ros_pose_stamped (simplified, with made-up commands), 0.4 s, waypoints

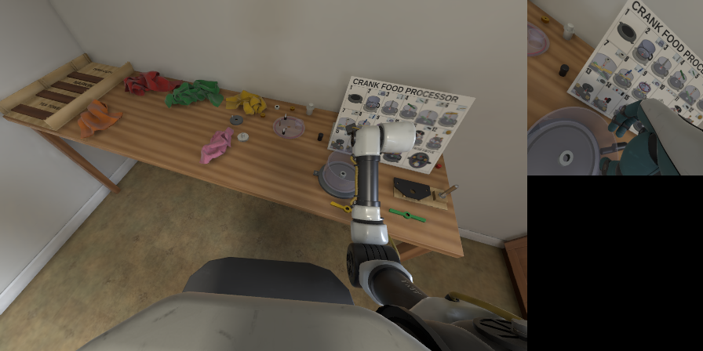R 540 -316 139, 0 0 -100, 94 -35 0, 37, tips 15 21 124, 24 73 125, 6 73 125, -10 40 66, -22 39 60. Base. Head 4 56. Camera 63 1 687, 56 4 -83, 7 -100 0
pose: {position: {x: 0.5397, y: -0.3160, z: 0.1393}, orientation: {x: -0.820, y: -0.572, z: 0.001, w: 0.001}}
gripper: {position: 0.0370}
thumb: {thumb_x: 0.0151, thumb_y: 0.0210, thumb_z: 0.1244}
index: {index_x: 0.0240, index_y: 0.0731, index_z: 0.1253}
middle: {middle_x: 0.0064, middle_y: 0.0730, middle_z: 0.1255}
ring: {ring_x: -0.0097, ring_y: 0.0401, ring_z: 0.0660}
little: {little_x: -0.0215, little_y: 0.0391, little_z: 0.0596}
base: {forward: 0.0000, left: 0.0000, turn_left: 0.000}
head: {pan: 0.071, tilt: 0.972}

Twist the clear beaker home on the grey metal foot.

pose: {position: {x: 0.5505, y: -0.3602, z: 0.1254}, orientation: {x: -0.650, y: -0.760, z: -0.001, w: -0.001}}
gripper: {position: 0.0369}
thumb: {thumb_x: 0.0152, thumb_y: 0.0208, thumb_z: 0.1244}
index: {index_x: 0.0240, index_y: 0.0734, index_z: 0.1252}
middle: {middle_x: 0.0063, middle_y: 0.0727, middle_z: 0.1254}
ring: {ring_x: -0.0098, ring_y: 0.0400, ring_z: 0.0660}
little: {little_x: -0.0213, little_y: 0.0391, little_z: 0.0597}
base: {forward: 0.0003, left: 0.0002, turn_left: 0.000}
